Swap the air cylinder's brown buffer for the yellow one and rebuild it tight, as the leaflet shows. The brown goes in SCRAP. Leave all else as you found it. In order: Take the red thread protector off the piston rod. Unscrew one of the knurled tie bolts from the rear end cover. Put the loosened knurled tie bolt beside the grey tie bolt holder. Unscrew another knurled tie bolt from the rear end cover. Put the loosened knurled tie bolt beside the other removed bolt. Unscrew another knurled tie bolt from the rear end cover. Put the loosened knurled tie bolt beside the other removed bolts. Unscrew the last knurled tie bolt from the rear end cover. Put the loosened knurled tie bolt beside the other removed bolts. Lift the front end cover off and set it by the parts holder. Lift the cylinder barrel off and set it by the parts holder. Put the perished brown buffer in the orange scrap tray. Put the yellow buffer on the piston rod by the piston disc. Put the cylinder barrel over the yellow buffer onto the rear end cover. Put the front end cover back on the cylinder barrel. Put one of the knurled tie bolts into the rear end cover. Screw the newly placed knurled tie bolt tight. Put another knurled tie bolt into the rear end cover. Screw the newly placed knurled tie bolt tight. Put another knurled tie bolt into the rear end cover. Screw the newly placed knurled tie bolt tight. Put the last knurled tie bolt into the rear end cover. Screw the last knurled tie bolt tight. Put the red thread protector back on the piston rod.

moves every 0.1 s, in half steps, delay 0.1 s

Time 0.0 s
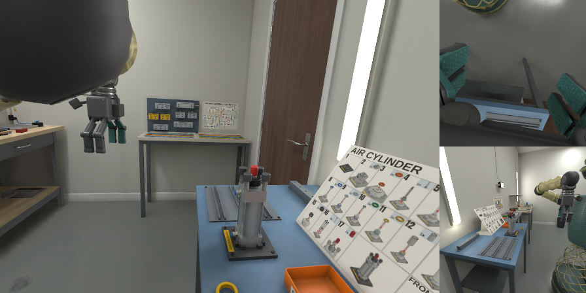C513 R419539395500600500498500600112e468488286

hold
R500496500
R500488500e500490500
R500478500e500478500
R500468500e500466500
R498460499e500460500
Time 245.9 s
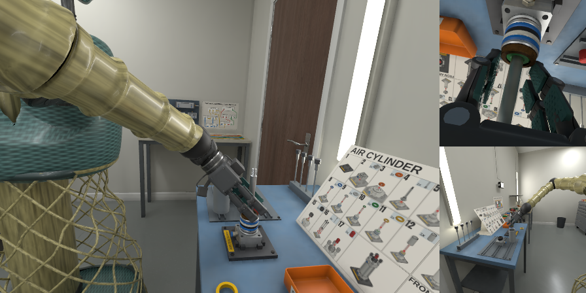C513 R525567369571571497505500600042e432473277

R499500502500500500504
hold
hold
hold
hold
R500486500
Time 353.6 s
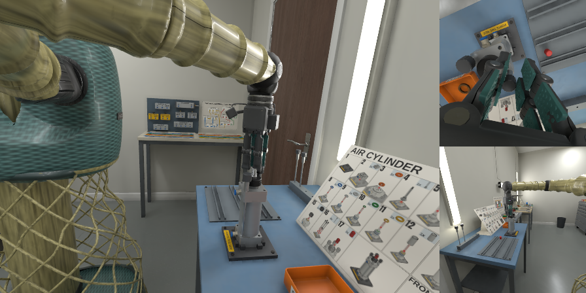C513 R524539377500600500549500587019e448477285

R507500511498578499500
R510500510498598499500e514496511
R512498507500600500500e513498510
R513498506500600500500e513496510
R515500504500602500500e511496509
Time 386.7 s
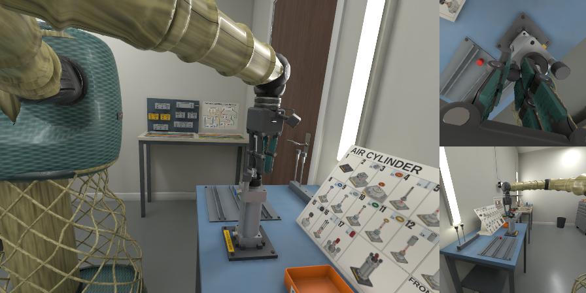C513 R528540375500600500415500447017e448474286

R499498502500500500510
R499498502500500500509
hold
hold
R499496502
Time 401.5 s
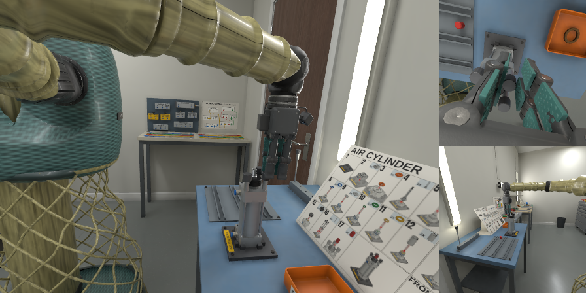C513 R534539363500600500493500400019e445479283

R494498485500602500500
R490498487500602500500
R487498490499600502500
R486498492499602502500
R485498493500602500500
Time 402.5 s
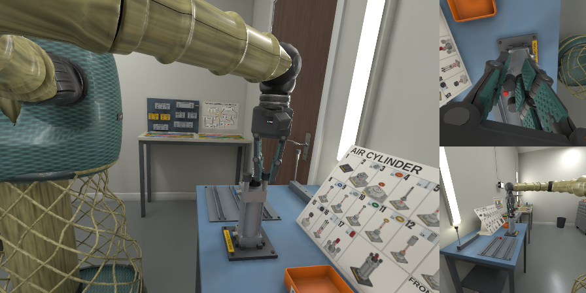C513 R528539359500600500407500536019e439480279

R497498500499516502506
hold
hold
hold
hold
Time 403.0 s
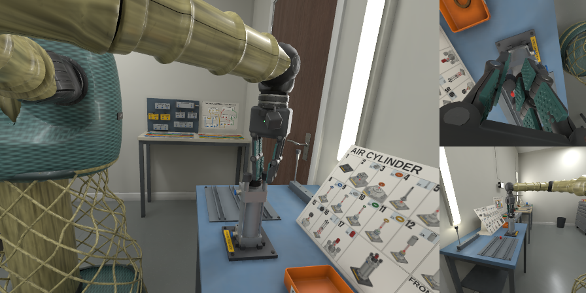C513 R528539359500600500411500546021e438480279

R500498500500492500500
R504500501500458500500
R511500499500422500500
R516498500500406500500
R516498502500402500500e511502506
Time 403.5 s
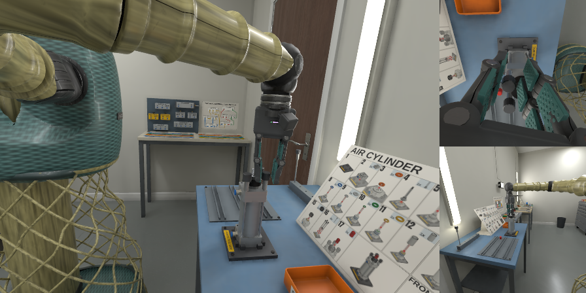C513 R529539358500600500400500508026e439479280

R513500506500402500500e512502507
R514500508500400500500e514500508
R513498510501398498500e512500507
R509500512501398498500e511502506
R506500515500398500500e512500507
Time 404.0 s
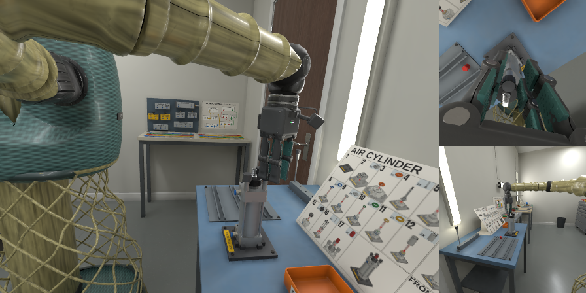C513 R533539360500600500436500423026e442479282

R505498517500398500500
R502498517500398500500
R499498517501398498500
R496498518501396498500
R493498515500402500500e504508501
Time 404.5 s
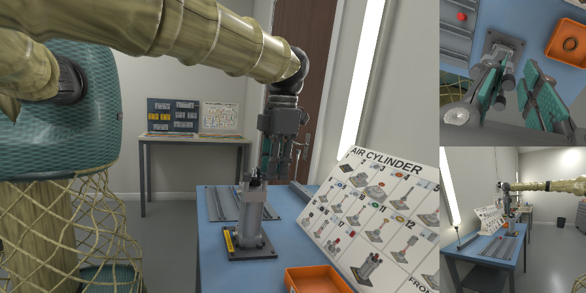C513 R534539364500600500528500404026e445479283

R494500511500434500500e501510498
R496502505500466500486
R499500502500486500500
R499498502500496500500
hold
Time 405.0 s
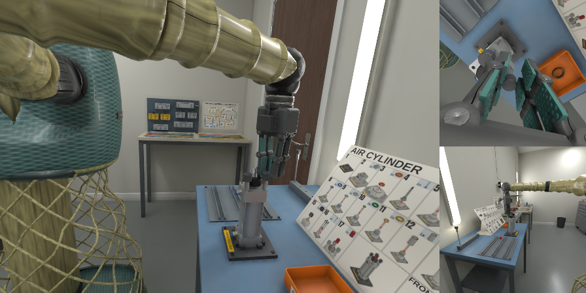C513 R533539366500600500566500425020e446480284

hold
hold
R504498495500546500500
R507498491500590500500
R506498487500604500500
R504498485500602500500
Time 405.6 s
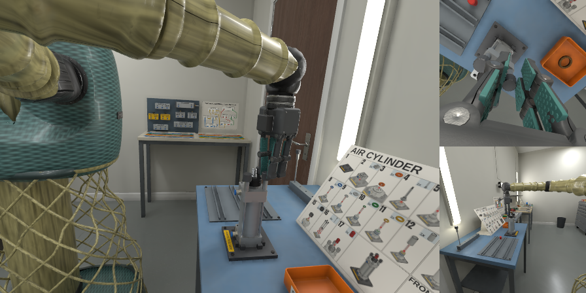C513 R534539365500600500538500407019e446479284

R500498484500602500500e492502497
R496498486500602500500e489504494
R493498487498604499500e488502493
R491498488498602499500e488500493
R490498490500602500500e488502493
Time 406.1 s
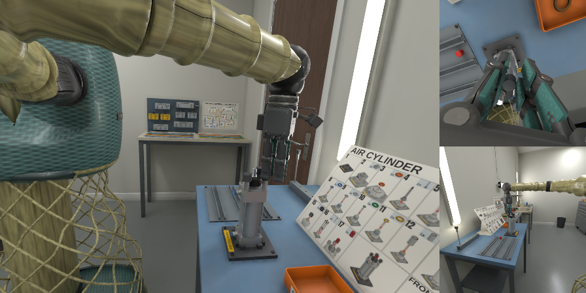C513 R533539361500600500445500417019e443479282

R488498493500602500500e488502493
R487498494500602500500e488500493
R484498498500600500500e488500493
R484498500498600499500e491500495
R488498503498588499500e494504495
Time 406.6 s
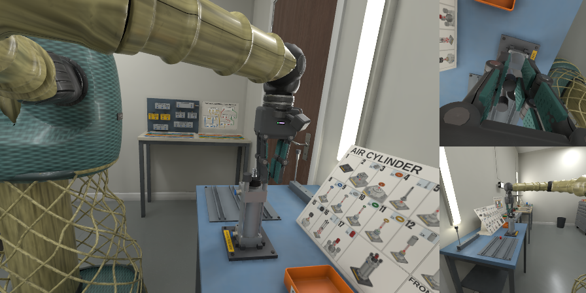C513 R530539359500600500400500498019e440480280

R490498503500560500500
R494498501500532500510
R497498500500514500506
hold
hold
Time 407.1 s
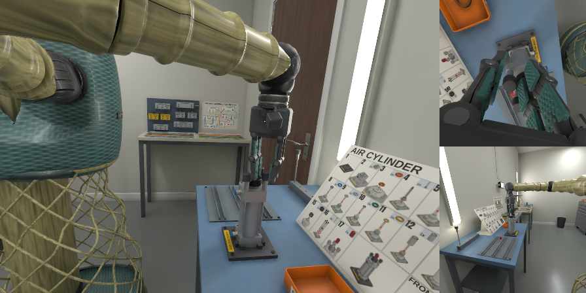C513 R528539359500600500411500546025e438480279

R502500501500486500500
R507500501500450500500
R513500500500416500500
R516498500500404500500
R514498501498402499500
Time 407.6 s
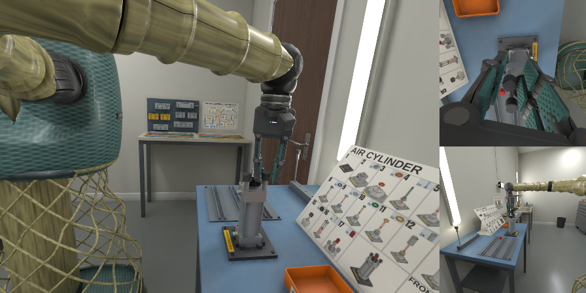C513 R529539359500600500401500513026e439480280

R513500506498402499500e512504507
R513500510500400500500
R511500511500398500500
R510498513500396500500
R506498515500398500500
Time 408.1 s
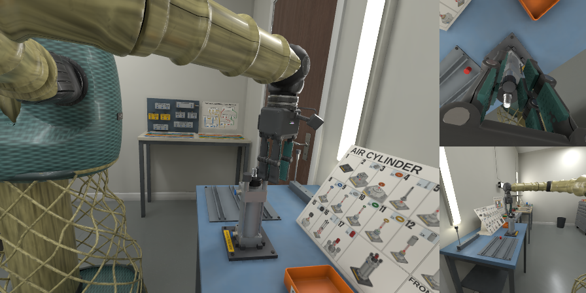C513 R533539360500600500432500427026e443479282

R503498515500398500500e511504506
R502498517500398500500e509506505
R499500517500398500500e506504502
R494500518500394500500
R492500514500408500500
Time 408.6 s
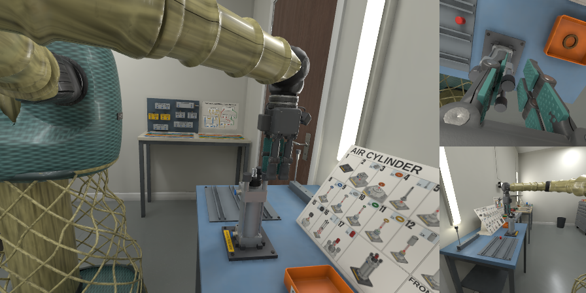C513 R534539364500600500522500402026e446479284

R495498509500440500500
R499498504500470500486
hold
hold
hold
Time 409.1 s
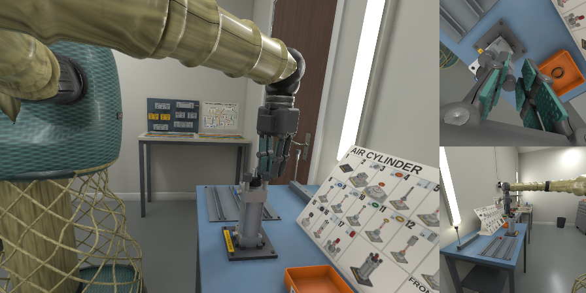C513 R533539366500600500566500425020e446479284

R501500498500516500500
R503500492500558500500
R504500488500594500500
R504500485500604500500e492508494
R501500486500602500500
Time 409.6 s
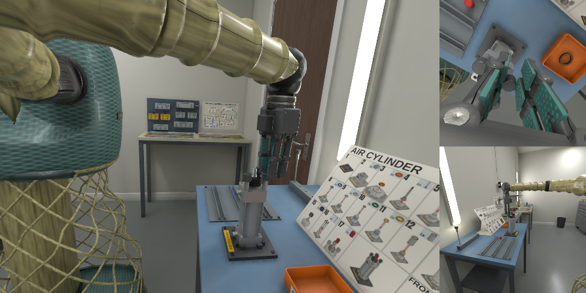C513 R534539364500600499532499405019e446478284

R497500485501602498500
R496500486501602498500
R491500488500602500500
R489498489500602500500
R487498490500602500500e486504492
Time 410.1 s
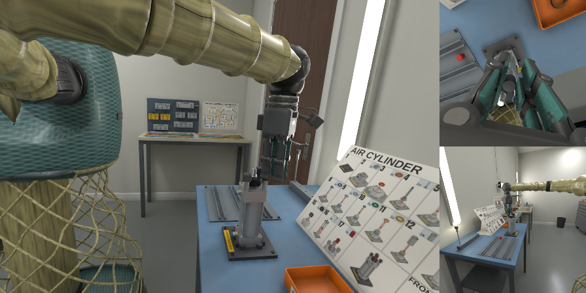C513 R533539360500600500439500420019e443479282

R485498493500602500500e488506493
R485498496500600500500e488502493
R484498500500600500500e489500494
R485498503498600499500e491500495
R488498503500580500500e494504495
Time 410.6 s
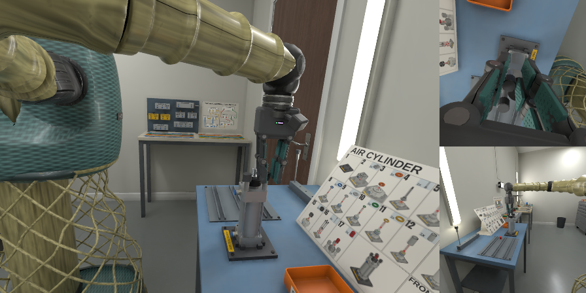C513 R529539359500600500400500504019e439480280

R493498502500550500500
R496498502500524500510
R499498502500510500506
hold
hold
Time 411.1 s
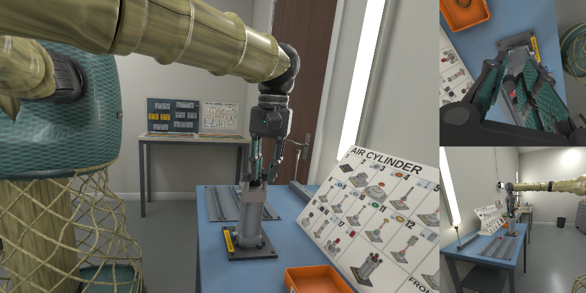C513 R528539359500600500411500546026e439480279

hold
hold
hold
R499500502
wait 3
R507500501500458500500
R514500498500416500500
R516500500500404500500
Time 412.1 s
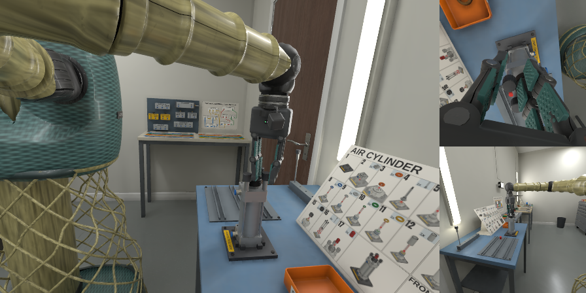C513 R528539359500600500406500534026e439480279

R514498501500404500500
R513498506498402499500e514500508
R513498510498400499500e514502508
R513500510500398500500e512502507
R511500511500398500500e511500506
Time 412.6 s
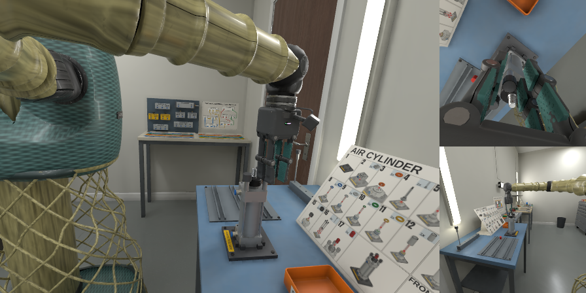C513 R533539360500600499422499437026e443479282

R507500513500398500500e511500506
R505498517500398500500e509502505
R501498518500396500500
R498500519500398500500
R495500516502396501500
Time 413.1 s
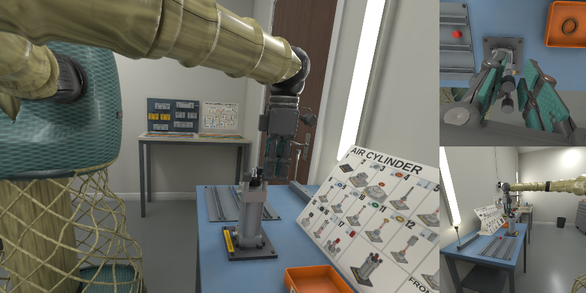C513 R534539363500600499498499400026e445479283

R494498513502402501500
R495498509500432500500
R497498508500464500486
R498498503500486500500
hold
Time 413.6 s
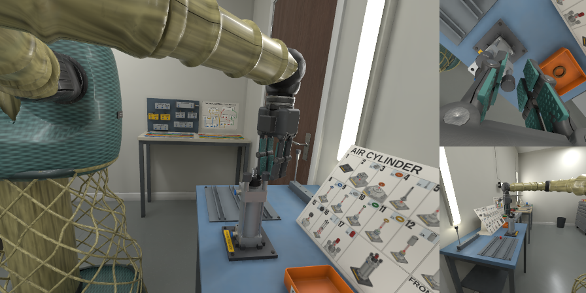C513 R533539366500600500565500424025e446479284

hold
R501500498500510500500
R502500494500550500500e498506499
R506500489500588500500
R504500485500602500500
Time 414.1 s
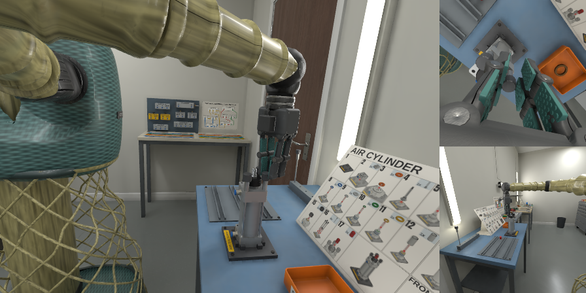C513 R534539366500600500553500415019e446479284

R501500486500604500500
R497500485500602500500e489508491
R493500487498602499500
R491500488498602499500
R490500490500602500500
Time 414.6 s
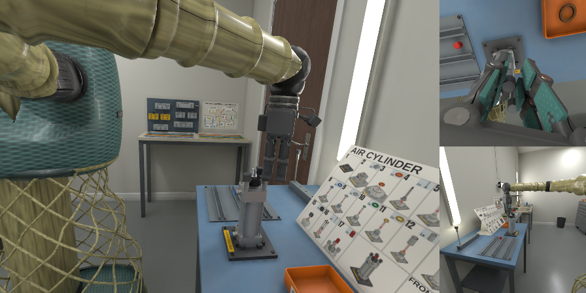C513 R534539361500600500459500409019e444479282

R488500493500600500500
R485500496500602500500
R484500498500602500500e488508493
R484500500500600500500
R485500503500598500500
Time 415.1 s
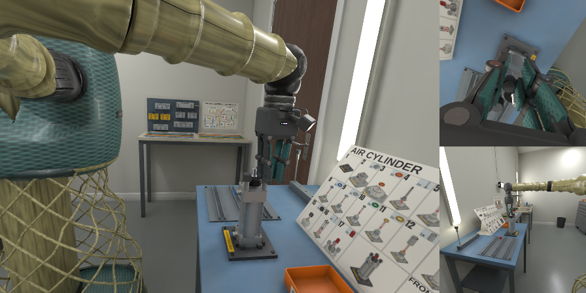C513 R530539358500600500400500491019e440480280

R488500506500586500500
R492500507500556500500
R496500505500530500510
R499500504500512500506
R500498503
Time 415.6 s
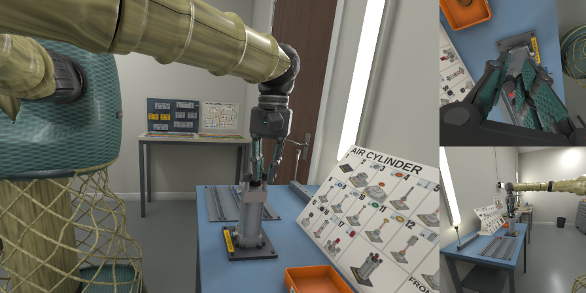C513 R528539359500600500411500545022e439479279

R499498502
R500498500500484500500
R508500499500446500500
R514500498500414500500e509506505
R516500500500404500500
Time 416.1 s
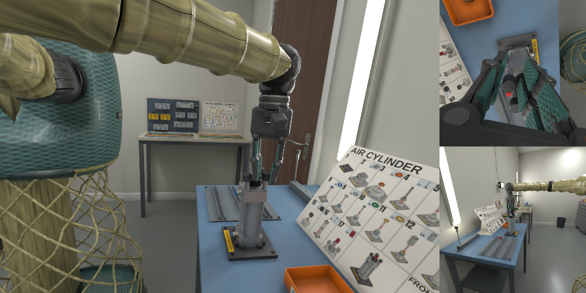C513 R528539359500600500404500529026e439479280

R514498501500404500500
R513498506500400500500
R513498510500398500500
R513500513500398500500
R509500515500398500500e512502507
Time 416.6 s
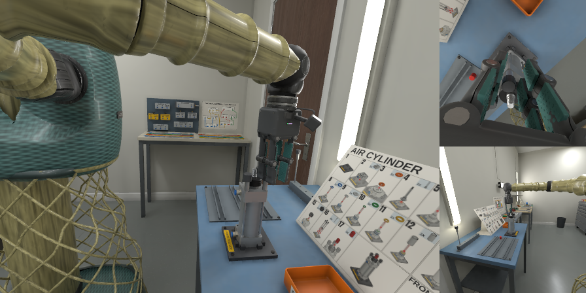C513 R533539359499600500420500440026e442479281

R506498515501398498500e509508505
R503498515501398498500
R502498517500398500500
R498500519500398500500
R494500518500396500500
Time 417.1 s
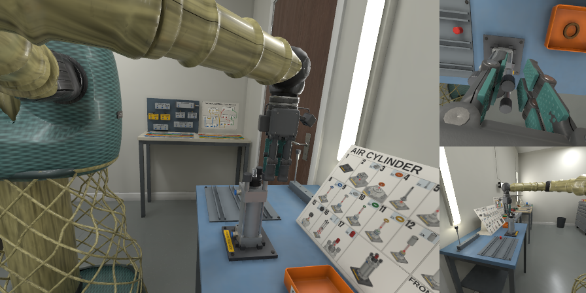C513 R534539363500600500504500400026e446479283

R493498512500410500500e503504502
R495498506500444500500e502504501
R496500505500472500486e500502500
hold
hold
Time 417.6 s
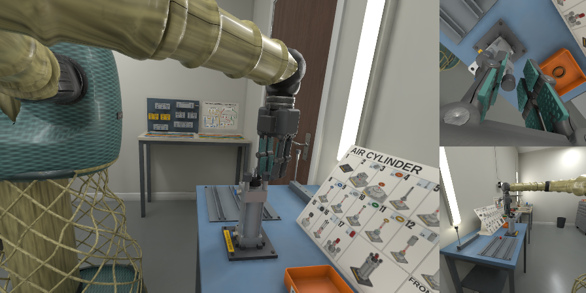C513 R533539366500600500566500424021e446479284

hold
hold
hold
R504498495500544500500
R506498489500586500500
R504498488500600500500e495502496
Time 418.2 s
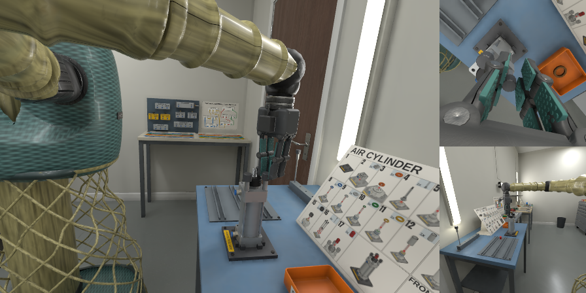C513 R533539366500600500555500417019e446479284

R501498486500602500500e491504493
R498498486500602500500e489504491
R496498486498600499500
R491498488498600499500
R490498490500602500500
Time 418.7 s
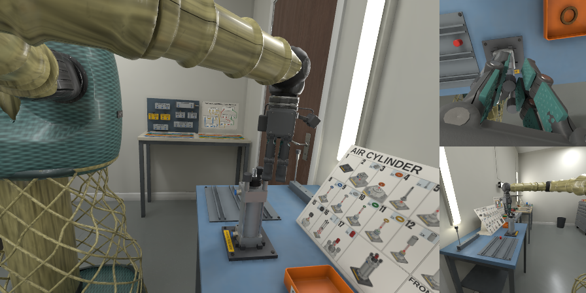C513 R534539361500600500454500411019e443479282

R487498490500602500500
R485498493500602500500e488506493
R485498496500602500500
R484498498500600500500
R483498502500598500500
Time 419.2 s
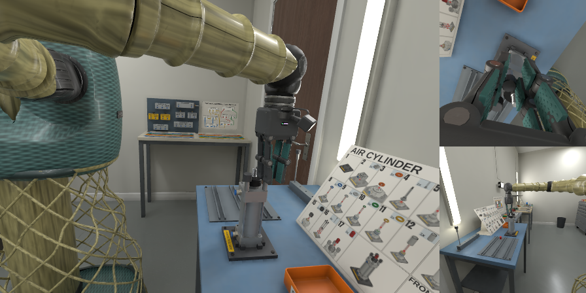C513 R531539359500600500402500478019e440480280

R485498503499592502500
R489498504499564502500
R495498503500534500510
R498498503500514500506
hold
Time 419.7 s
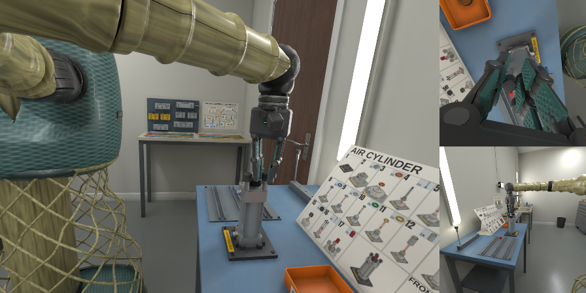C513 R528539359500600500411500545024e439479279

R499500502
R500500500500490500500
R507500498500454500500e503506502
R512498497500418500500
R516498500500404500500
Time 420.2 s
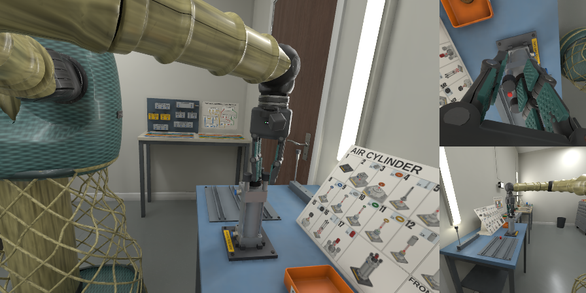C513 R528539359500600500405500532026e439479279

R515498504500402500500
R512500507500402500500e513504506
R513498510500400500500
R513502510500398500500
R511500511500398500500
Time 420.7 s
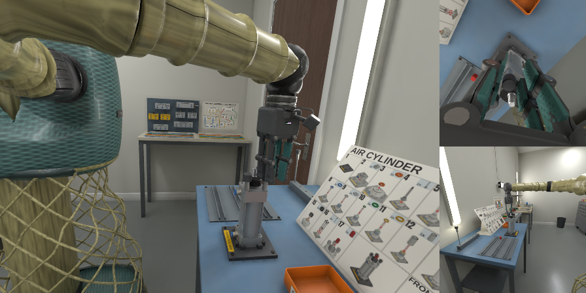C513 R532539360500600500418500443026e442479281

R507498513500400500500
R502498517500400500500e511506506
R501498518501398498500
R499500517501396498500
R495498516500396500500
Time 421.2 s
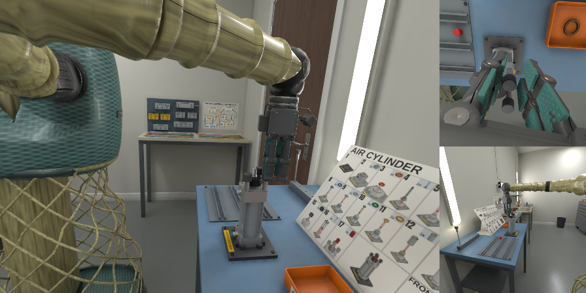C513 R534539363500600500500500400026e445480283

R493498515500404500500
R495498509500436500500
R496500505500468500486
R499500502500488500500
hold
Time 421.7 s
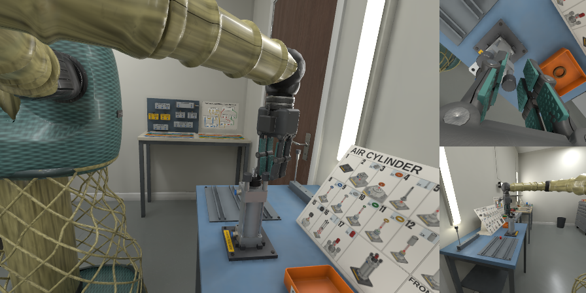C513 R533539366500600500565500424021e446479284

hold
R501498498500514500500
R504500495500554500500e497508498
R506500489500590500500
R503500487500602500500
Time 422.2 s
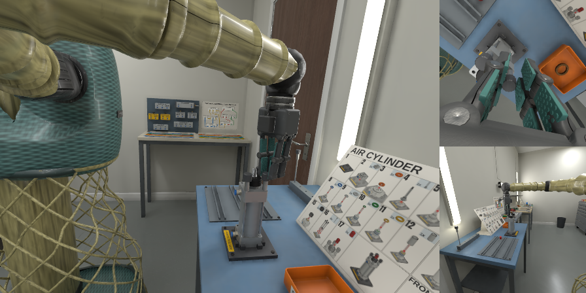C513 R534539365500600500551500414019e446479284

R501500486498602499500
R498500486498602499500
R494500488498602499500e489502494
R491500488500602500500e488504493
R489500489500600500500e488504493
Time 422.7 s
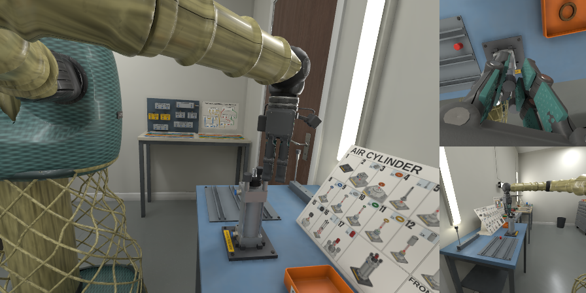C513 R534539361500600500458500409019e444479282

R486498492499602502500e489504491
R485498493499602502500
R484500498499602502500
R484498500499600502500
R485500503499598502500
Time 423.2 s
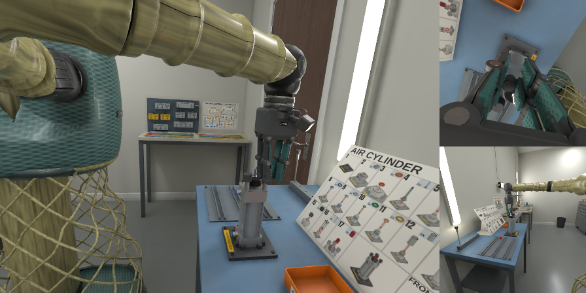C513 R530539359500600500401500484019e440480280

R486500504500584500500
R492498504500554500500
R495498503500526500510e498508499
R499498502500510500506
hold
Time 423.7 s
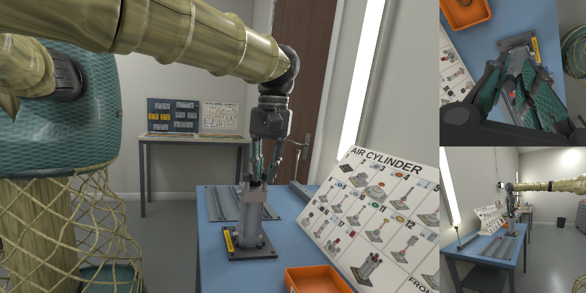C513 R528539359500600500411500545020e439480279

R499498502
hold
hold
hold
R507500501500458500500
